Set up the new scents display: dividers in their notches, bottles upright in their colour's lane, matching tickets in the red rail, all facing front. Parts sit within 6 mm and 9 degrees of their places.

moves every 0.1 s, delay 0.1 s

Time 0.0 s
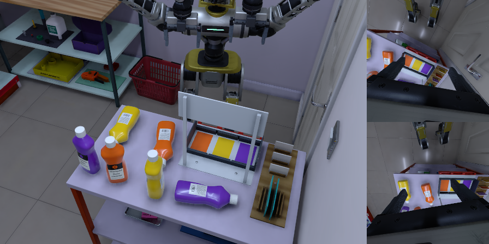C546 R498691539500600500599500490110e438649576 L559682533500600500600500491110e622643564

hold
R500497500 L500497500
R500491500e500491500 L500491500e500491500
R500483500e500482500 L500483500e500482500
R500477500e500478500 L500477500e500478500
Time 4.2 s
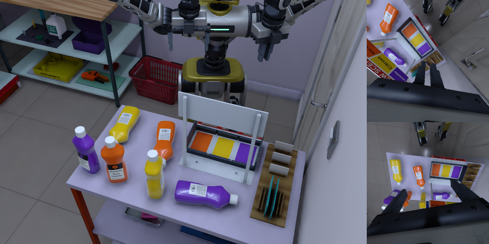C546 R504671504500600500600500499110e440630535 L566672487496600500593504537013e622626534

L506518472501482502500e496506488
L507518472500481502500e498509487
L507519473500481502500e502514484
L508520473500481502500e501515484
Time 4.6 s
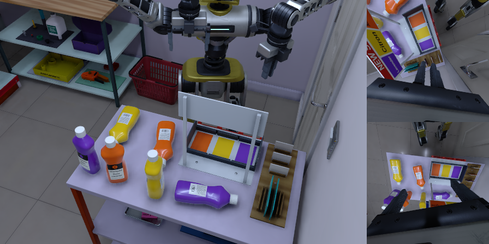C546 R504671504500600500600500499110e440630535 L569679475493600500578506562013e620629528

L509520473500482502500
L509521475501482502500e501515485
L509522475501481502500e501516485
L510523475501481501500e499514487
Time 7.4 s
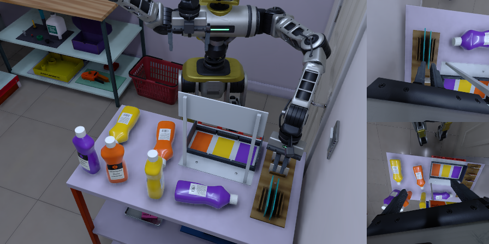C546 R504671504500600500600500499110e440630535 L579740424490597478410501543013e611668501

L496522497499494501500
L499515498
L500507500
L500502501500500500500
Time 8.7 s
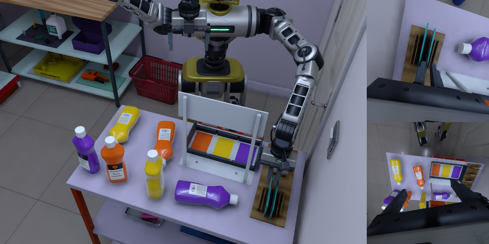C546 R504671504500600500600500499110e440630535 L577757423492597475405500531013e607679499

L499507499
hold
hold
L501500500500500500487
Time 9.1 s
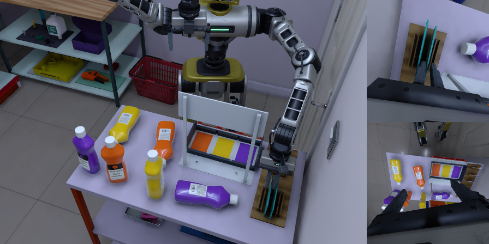C546 R504671504500600500600500499110e440630535 L577759422492597475405500531013e607681498

hold
hold
hold
hold
hold
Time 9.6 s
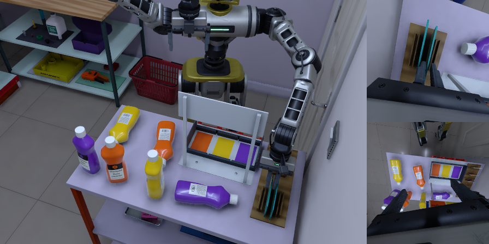C546 R504671504500600500600500499110e440630535 L577759422492597475405500531007e607681498

hold
hold
L499493500
L500484500
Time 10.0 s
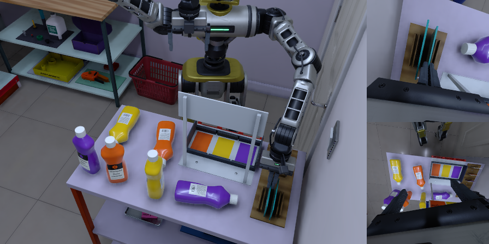C546 R504671504500600500600500499110e440630535 L577759423492597475405500531002e607681498

L500474501
L501467503502500500500
L506461511506501499500
L512459521509502497500
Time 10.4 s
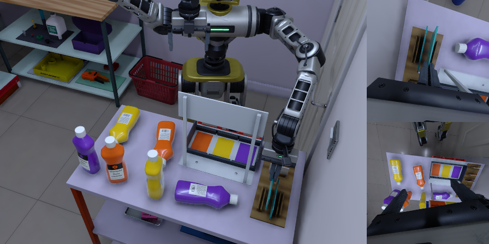C546 R504671504501600500600500499110e440630535 L577747424492597478405500531002e609675499

L514462533511502496500
L512468541513501496500
L504478547512498496500
L494488551509494496500
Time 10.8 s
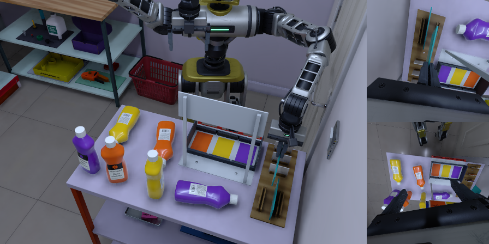C546 R504671504500600500600500499110e440630535 L582731438497600494406500533002e616663504

L484499550505492497500e515486512
L476507546501491498500
L470512541497491499500
L466513537495492500500
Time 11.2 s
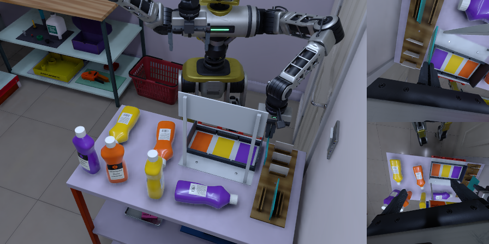C546 R504671504500600500600500499110e440630535 L574732459502600498402502521002e622656509

L463513534494495502500
L461513532493497502500
L460511531491501503500
L458509530490504503500
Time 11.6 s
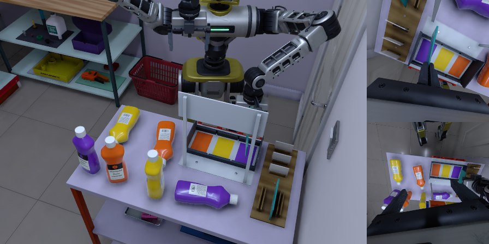C546 R504671504500600500600500499110e440630535 L558737474501599487401502515002e617651509

L457508528490507504500
L457510526489509504500
L460516523490510504500e462498493
L466521519492510503500
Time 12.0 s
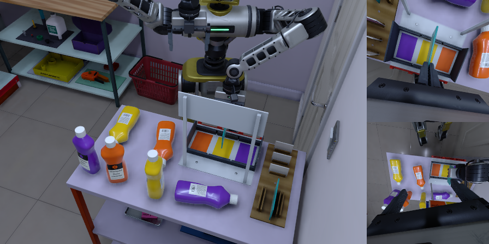C546 R504671504500600500600500499110e440630535 L539742486493596472404501526002e604647507

L480523511495507502500
L493521504
L499513500
L500506499
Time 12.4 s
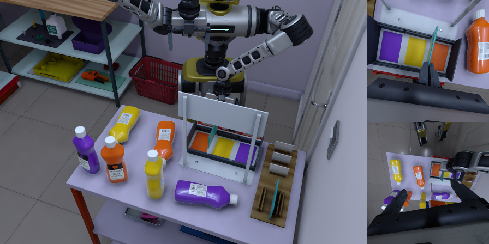C546 R504671504500600500600500499110e440630535 L532752490488594467406500534002e592653503

hold
hold
hold
L501502499
L501505498
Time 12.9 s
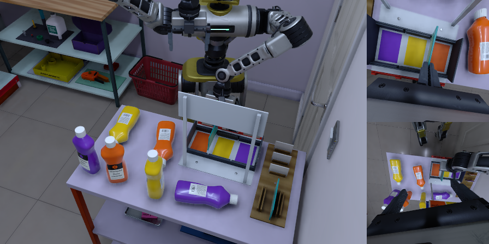C546 R504671504500600500600500499110e440630535 L532752490488594467406500534002e592653503

L500508499
L500509500e496505498
L501507502e496503499
L501505503
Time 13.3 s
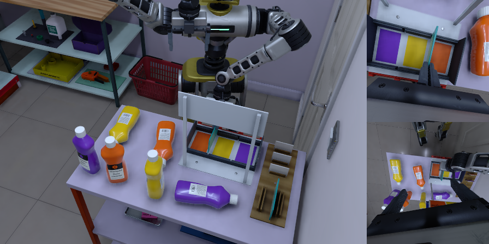C546 R504671504501600500600499499110e440630535 L532756489488594467406500534002e591655502

L501505501502500499500
L500506499504500498500
L500507499505500498500
L500507499505500498500
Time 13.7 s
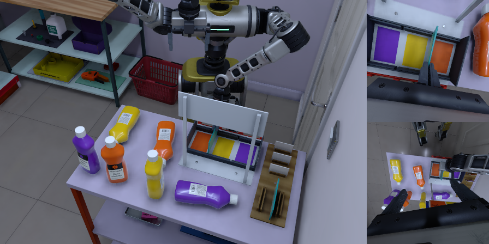C546 R504671504501600500600499499110e440630535 L532758489489595470406500534002e591657501

L499506498505500498500
L499504498
L500502499501500500500
hold
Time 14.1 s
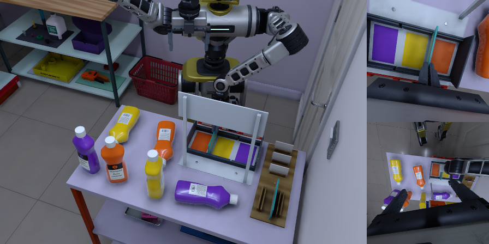C546 R504671504500600500600500499110e440630535 L532760489491597475406500534002e590659500

hold
L500502500500500500517
hold
hold
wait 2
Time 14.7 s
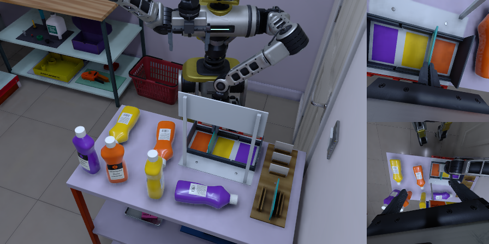C546 R504671504500600500600500499110e440630535 L532760489491597475406500534002e590659500

hold
hold
hold
hold
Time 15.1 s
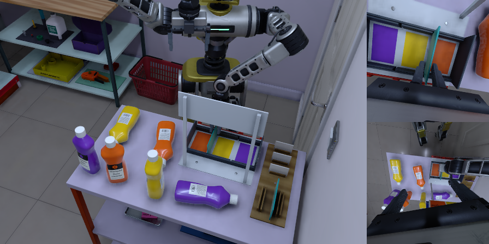C546 R504671504501600500600499499110e440630535 L532761489491597476406500534019e590659500

hold
L500491499
L501481499500500500508
L506469498502499498500e510478509
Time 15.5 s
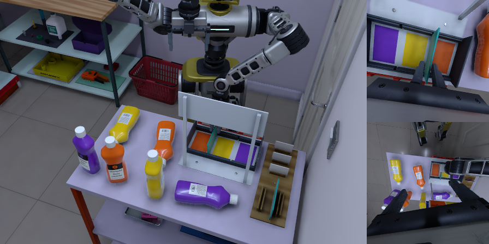C546 R504671504501600500600499499110e440630535 L532758488491597475406500534019e590658501

L514462496503498496500
L528466490506496493500
L542475485509494490500
L549483480509493490500
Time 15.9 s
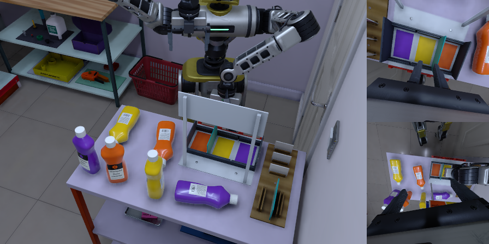C546 R504671504501600500600499499110e440630535 L541744485500598482405505530027e598649505

L549488477508493492500
L548489474506493493500
L546489472505494494500
L543490468503495497500e524513502
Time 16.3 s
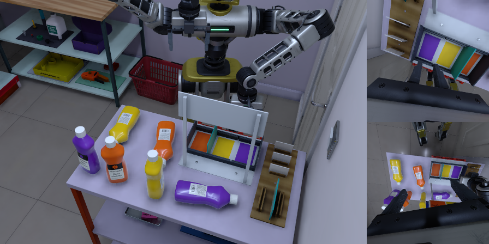C546 R504671504501600500600499499110e440630535 L562738475513599494403514521027e611649508

L540493464502496498500
L536495460500498500500
L530497456498499502500
L522500450495502504500
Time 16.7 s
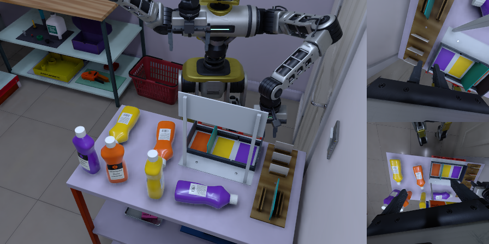C546 R504671504501600500600499499110e440630535 L579735459514599497402514516027e619655508

L514505447493505506500
L505510445491507508500
L499514445490509509500
L494521449490509508500
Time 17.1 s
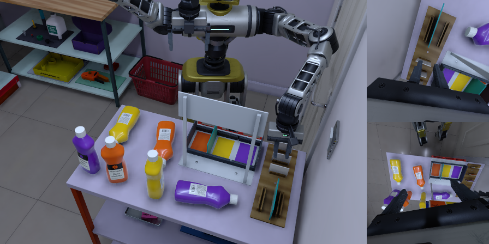C546 R504671504500600500600500499110e440630535 L585737436503599486403506522027e618664505

L492527456490508507500
L492527472493506505500
L495524487
L496515495498501501500
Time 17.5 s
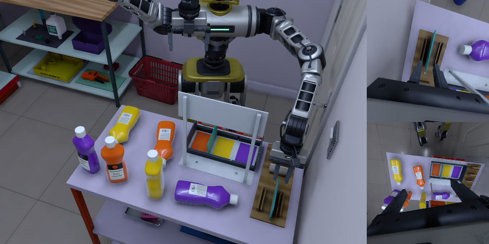C546 R504671504500600500600500499110e440630535 L583748420492597477405500532027e611678500

L498507498
hold
hold
hold
hold
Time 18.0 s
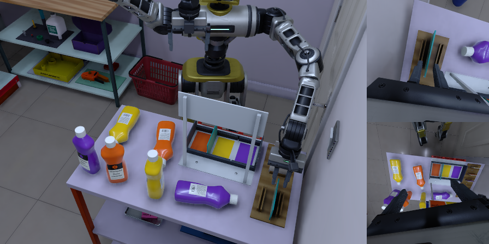C546 R504671504500600500600500499110e440630535 L582751419492597476405500532027e609681499

L499506501
L499513501
L499519500
L499521499
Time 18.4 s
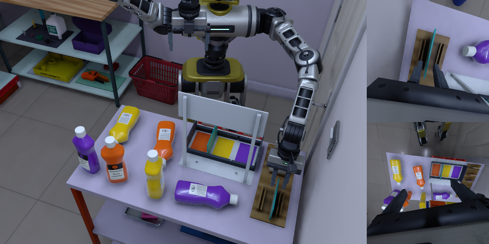C546 R504671504500600500600500499110e440630535 L582755420492597476405500532027e609682499

L499517499
L500511499
L500505499
hold
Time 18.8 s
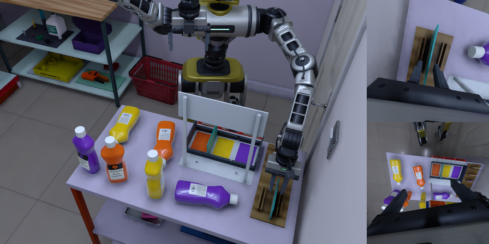C546 R504671504500600500600500499110e440630535 L582761419492597476405500532027e607687499

L500500500
L500500500500500500472
hold
hold
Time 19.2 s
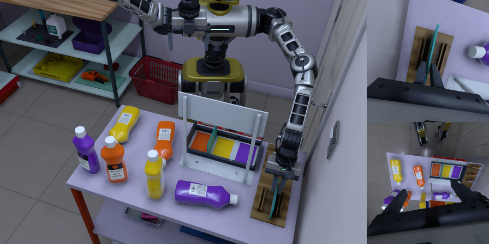C546 R504671504500600500600500499110e440630535 L582762419492597476405500532003e606687499

hold
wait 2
L500492500
L500484500
L501474501
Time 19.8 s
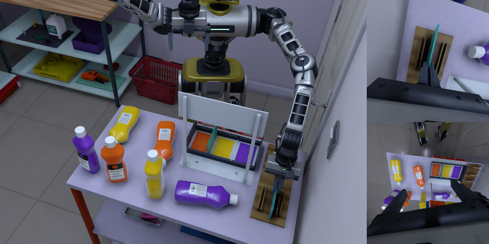C546 R504671504500600500600500499110e440630535 L581760419492597476405500532002e607687499

L501468504501499499500
L506465515502496496500e515468505
L511468529504493493500e520460510
L511476541505489491500
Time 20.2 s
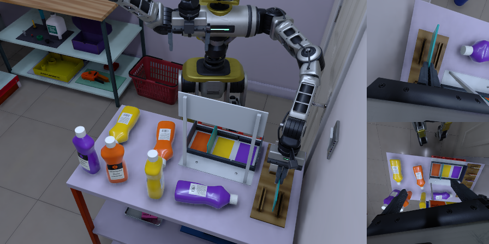C546 R504671504501600500600499499110e440630535 L582747422495597477405502530002e611676500

L506485548506487490500e517472512
L494492549505488491500e512482509
L483496548503491494500e505485506
L474500545501495498500e502485506
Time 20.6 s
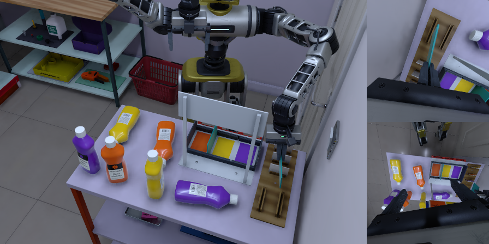C546 R504671504500600500600500499110e440630535 L584740441511598484402514514002e619663505

L470502543498500502500
L467504542495505505500
L466505541494508507500
L466507540493511508500
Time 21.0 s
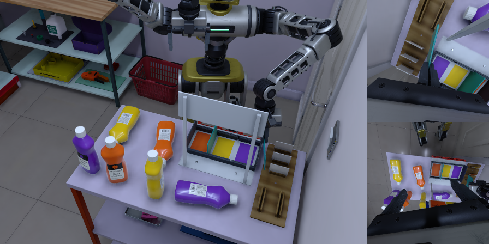C546 R504671504501600500600499499110e440630535 L572740460510597480402513513002e621657508

L467510538493512509500
L471517534493512509500
L476523529494510508500
L486525518496506505500e496513493
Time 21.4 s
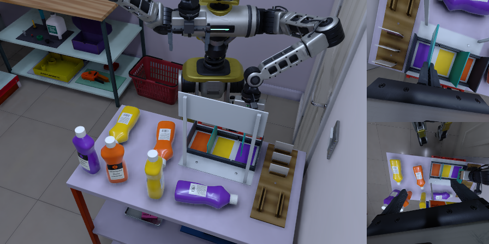C546 R504671504501600500600499499110e440630535 L556746478492594468405502530002e622659508

L495522506499503502500
L499513500
L500506500500500500500
hold
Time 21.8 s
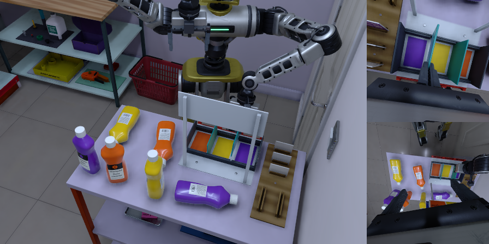C546 R504671504500600500600500499110e440630535 L554754481487593467406500534002e621663506

L500500500
hold
hold
L501502500
L501505500e503509499
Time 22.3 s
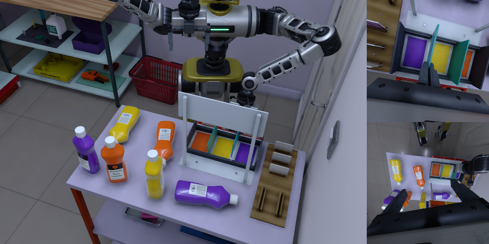C546 R504671504500600500600500499110e440630535 L554754481488593466406500534002e621663506

L501508500e503514498
L500510501e503514498
L500507502e502510499
L501504502
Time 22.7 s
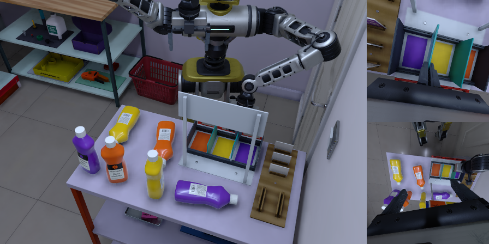C546 R504672504500600500600500499110e440630535 L554758482488593467406500534002e622668505

L501504501502500499500
L500507500504500498500
L500508499506500498500
L500507499506500498500
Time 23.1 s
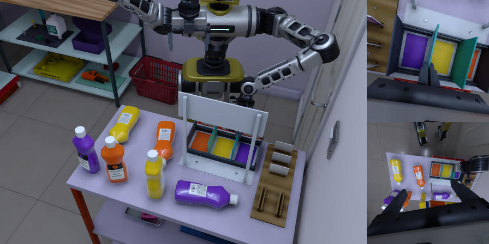C546 R504671504501600500600499499110e440630535 L554761481489595471406500534002e621670504

L499506499504500498500
L499505499502500499500
hold
L500501500500500500500
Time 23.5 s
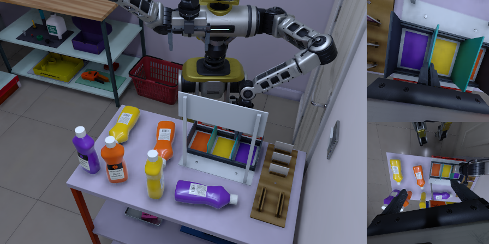C546 R504671504500600500600500499110e440630535 L554762481491597475406500534002e619670503

hold
hold
L500501500500500500517
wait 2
L500500499
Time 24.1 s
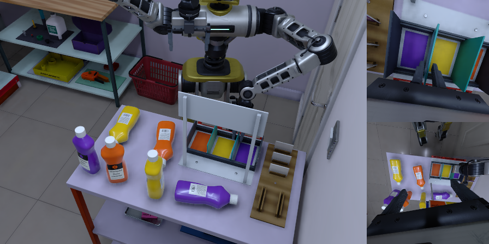C546 R504671504500600500600500499110e440630535 L554763481491597476406500534019e619671503

hold
hold
R496502496500503500460 L500492500
R490504491500506500460 L501483499
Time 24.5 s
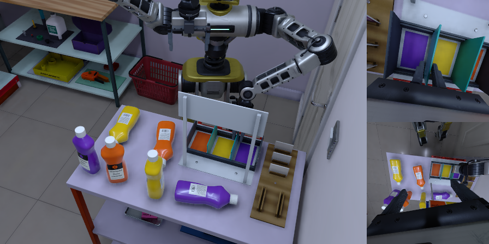C546 R504671504500600500600500499110e440630535 L554763481491597476406500534019e619671503

R482508484500510500460 L506472496502500497500
R476511477500515500500 L512467491504501493500
R472512473500517500500 L522476484506502489500e499481505
R470512472500518500500 L530489478508503486500e495490501
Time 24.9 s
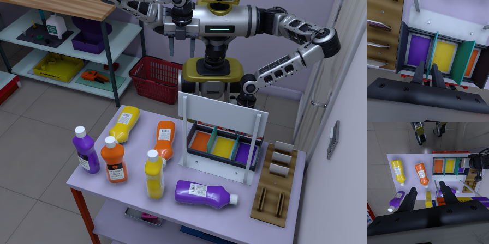C546 R497675497501600500599499484058e437633535 L557752479496597478406504534019e621664506

R470513472500518500500 L535499476509505485500e495499498
R470513472500518500500 L538504475510506485500e494504496
R470513472499518501500 L541507473510508486500
R470513472499518501500e496506498 L542509470509510488500
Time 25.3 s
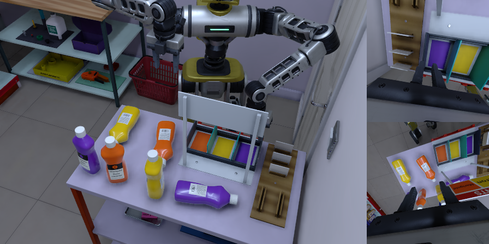C546 R484680485501600501591499458058e432638534 L571750469516598491411518542019e618662505

R471513473500518500500e498505497 L539510468507513493500e504521496
R472512474500518500500 L532508466505516497500e506522498
R473513475500518501500 L520505466503517502500
R474512476500518501500 L506502467502517506500
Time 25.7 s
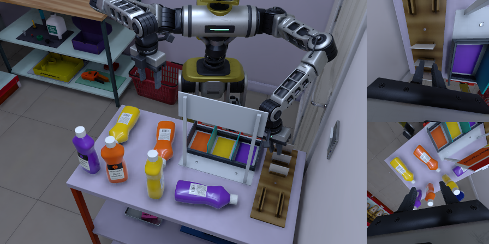C546 R469687472501600500573500432058e431642531 L589754453526597498425521563019e619672503

R475512477499518500500 L496499468500517509500
R476512478499518500500 L491497469499516510500
R477511480500518500500 L487495471498515511500
R479511481500518500500e501511489 L483495472498514512500
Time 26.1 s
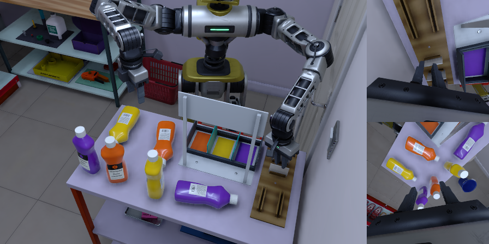C546 R459691463500600500554500416058e431644529 L588753441514599495438513578019e617676502

R480511481499518501500e502511489 L482494474497513511500
R480512481499518501500 L483494477497512510500
R482512482500517500500 L487496483498509508500
R482513483500517500500 L492498490499505505500
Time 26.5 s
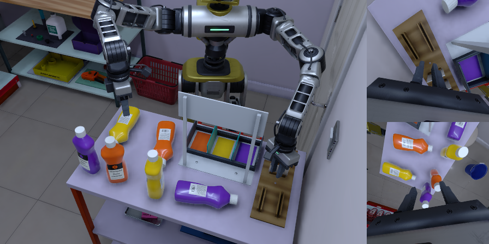C546 R450696454500600500529500404058e433649524 L581751429495599490453506588019e611681500

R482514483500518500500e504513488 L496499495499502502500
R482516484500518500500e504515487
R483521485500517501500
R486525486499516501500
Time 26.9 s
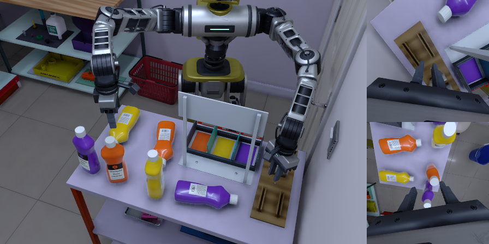C546 R442703447500600501502501400058e435654518 L578750427490599489457506590019e608682499

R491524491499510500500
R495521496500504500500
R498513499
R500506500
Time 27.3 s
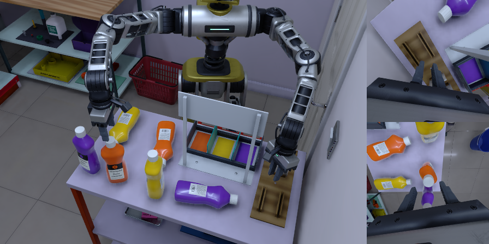C546 R438713443500600500486500401058e436659515 L578750427491599489457506590019e608682499

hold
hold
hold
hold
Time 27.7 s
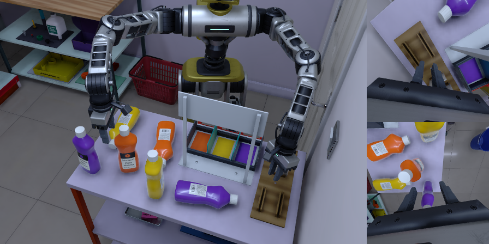C546 R438715443500600500486500401058e436660515 L578750427491599489457506590019e608682499

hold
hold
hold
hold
